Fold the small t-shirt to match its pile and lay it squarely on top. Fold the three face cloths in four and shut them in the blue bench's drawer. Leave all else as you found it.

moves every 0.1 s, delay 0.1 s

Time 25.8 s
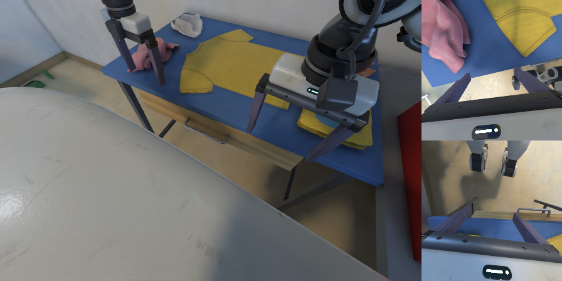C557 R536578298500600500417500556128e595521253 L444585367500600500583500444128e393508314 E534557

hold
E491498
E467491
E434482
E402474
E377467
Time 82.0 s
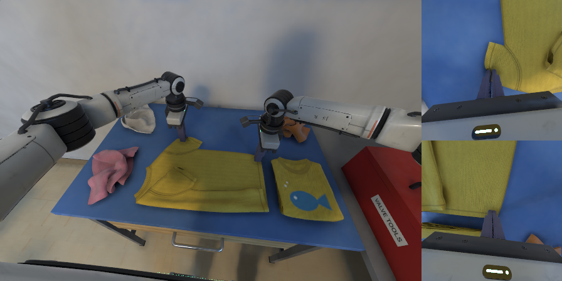C548 R544634342500600501511499599000e593547288 L467634369500600501489501401005e426554307 E506549

hold
hold
R500497500
R499492500499500500536
R499492501
R499495502
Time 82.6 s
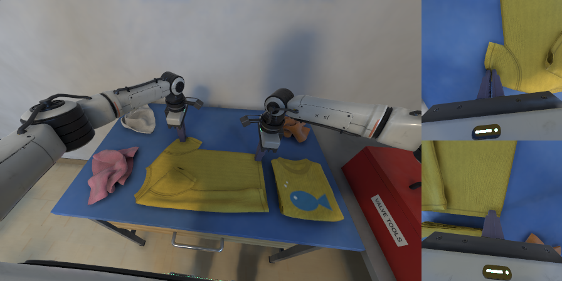C548 R544632342500600500511500599000e593546288 L467634368500600501489501401005e426554306 E506549

hold
hold
R500500501
hold
hold
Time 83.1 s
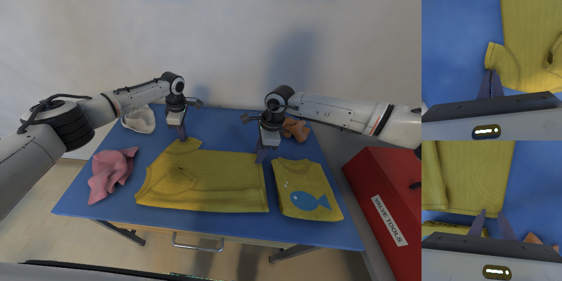C548 R544631342500600500511500599036e592546288 L467634368500600501489501401005e426554306 E506549

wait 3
R500504500
R501507501
R501509501
R501508501
R500505501
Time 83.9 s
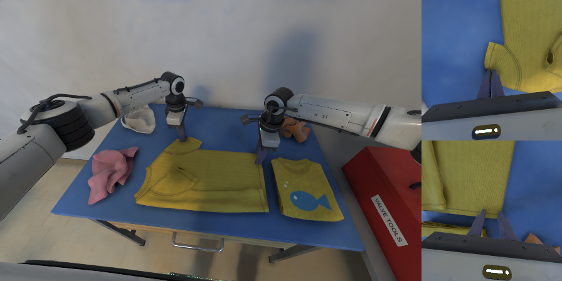C548 R544634342500600500511500599036e592547288 L467634368500600501489501401005e426554306 E506549

R500503500500500500495
R500503499
R500503498500500500490
R500503497
R501503497500500500496
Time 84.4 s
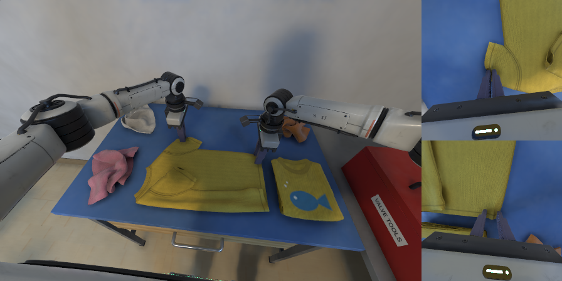C548 R544634342500600500510500599026e592547288 L467634368500600501489501401005e426554307 E506549

R500503497
R500503497500500500495
R500503496
R501503496500500500496
R501503496
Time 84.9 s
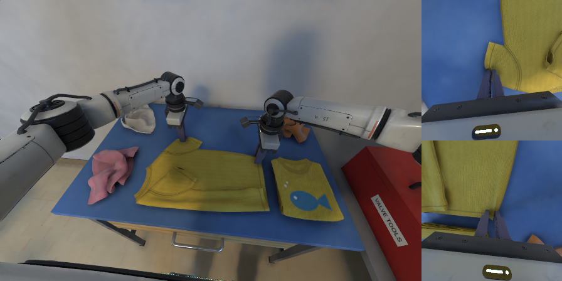C548 R544634341500600500510500599013e593547287 L467634368500600501489501401005e426554307 E506549

R501503497499500499493
R500503496499500499493
hold
R501503497
R501503497
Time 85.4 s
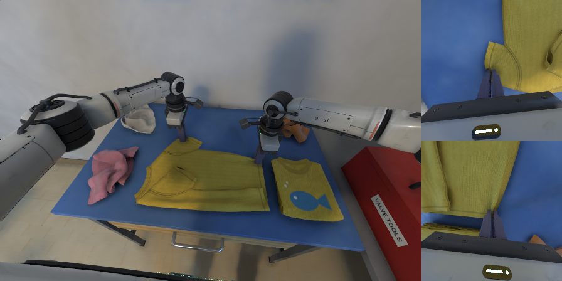C548 R543634340500600500510500599005e593547287 L467634368500600501489501401005e426554307 E506549

hold
hold
hold
R501501498 L499497496e494494500
R501499498 L499492493
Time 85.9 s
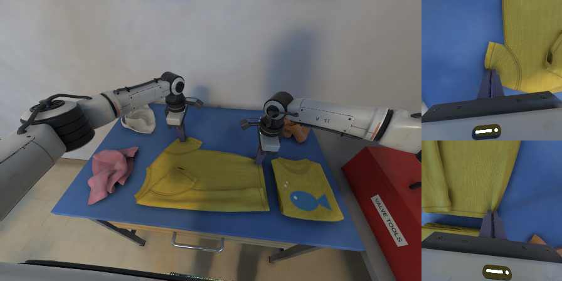C548 R543634339500600500510500599005e594547287 L467634368500600500489500401005e426554307 E506549

R500498498 L499487492
R500497498 L499485491
R500496498 L499485489
R500496498 L498485488
R500496498 L499485487
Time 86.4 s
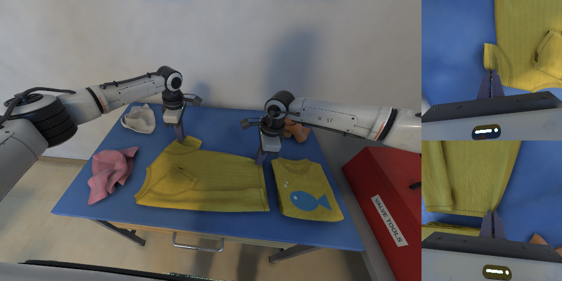C548 R544632338500600500510500599005e595546286 L466627363500600500489500401005e419551306 E506549

R500497498 L499485485
R499497497 L498485483
R499497496 L498486482
R500496497 L498487481
R500497497 L498489480
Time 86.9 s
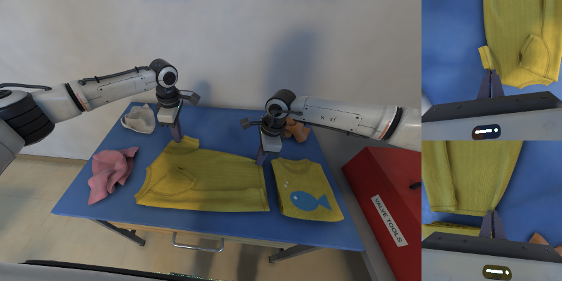C548 R543630336500600500510500599005e596545286 L465618353500600501489501401005e409547303 E506549

R500497496 L498491480
R500498496 L498493479
R500498496 L498495478
R499498496 L497498478
R499499496 L497501478e488498494
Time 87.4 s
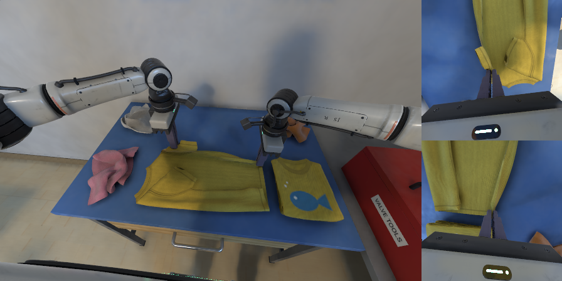C548 R543629334500600500510500599005e597545285 L464614343500600501489501401005e403546301 E506549

R500499496 L498503478
R500500496 L498505479
R500500497 L498507480
R500501497 L498509481
R500501497 L498511482
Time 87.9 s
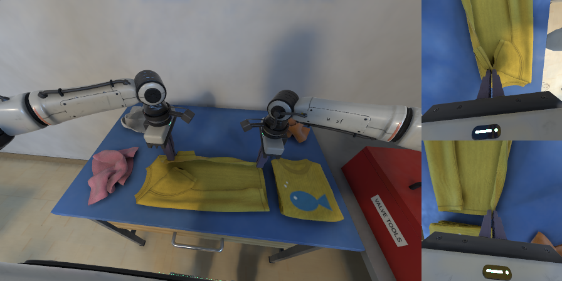C548 R543629332500600500510500599005e598544285 L463618330500600501490501401005e396547297 E506549

R500501497 L498512483
R499501497 L499513485
R499502497 L499514486
R500502498 L499513487
R500501498 L499512489
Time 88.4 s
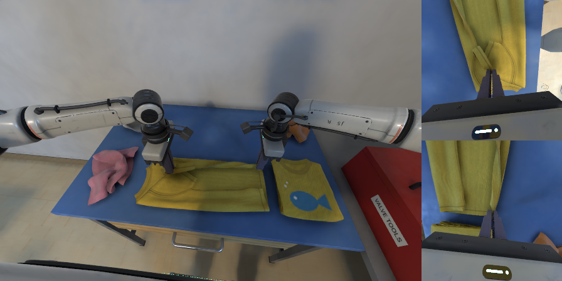C548 R543630331500600500510500599005e599545284 L462624322500600500490500401005e393551294 E506549

R500501498 L499512491
R500502498 L499512492
L499510493
L499506496
hold
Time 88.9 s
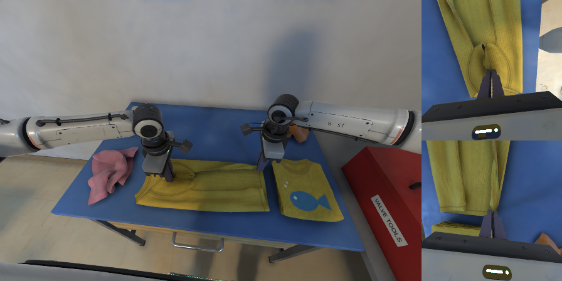C548 R543630330500600500510500599005e599545284 L462630318500600500490500401005e392553293 E506549

hold
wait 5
R499501498 L500500497
R499501497 L500501494
R500501496 L499502493
R500500497 L499502493
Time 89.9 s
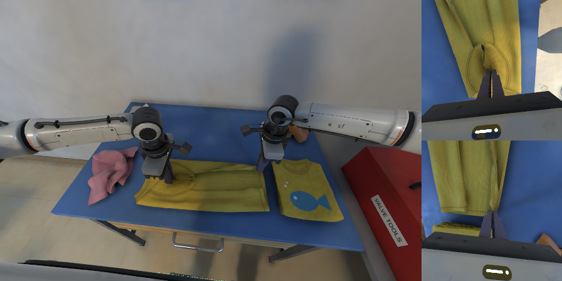C548 R542631329500600500510500599005e599545284 L462630316500600500490500401005e391554292 E506549

R500501497 L499501492
R500501497 L499501492
R500501496 L499501493
R500500496 L499502494
R500500498 L499501496e499497500
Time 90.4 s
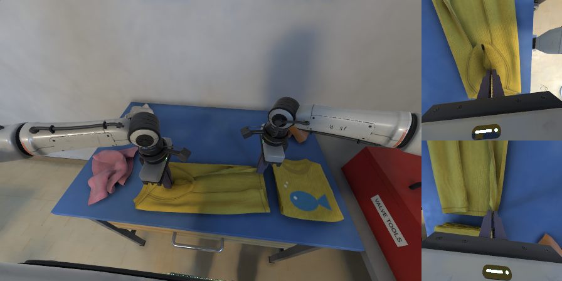C548 R542631327500600500510500599005e600545283 L461631313500600500490500401005e390554291 E506549

hold
hold
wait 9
R500501500500500500508 L500501500500500500508
R500501500500500500515 L500502500500500500515
R500501498 L500502498
